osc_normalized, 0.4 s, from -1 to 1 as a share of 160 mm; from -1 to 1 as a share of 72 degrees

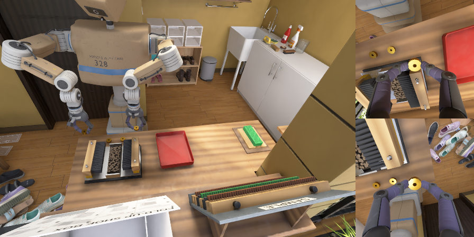R 370 -150 932, 0 0 -100, -22 -97 0, 23, tips 0 -20 146, 0 19 146. L 351 123 932, 0 0 -100, 14 99 0, 23, tips 0 20 145, 0 -19 146. Base. Camera 1091 217 1689, -72 13 -68, 11 99 8

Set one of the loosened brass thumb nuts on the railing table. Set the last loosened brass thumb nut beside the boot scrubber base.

[-0.145, -0.106, -0.202, 0.000, -0.003, -0.422, 0.88, 0.000, 0.000, 0.000, 0.000, 0.000, 0.000, -0.161, 0.010, -0.184, 0.002, 0.003, -0.448, 0.88, 0.000, 0.000, 0.000, 0.000, 0.000, 0.000, 0.000, 0.000, 0.000]
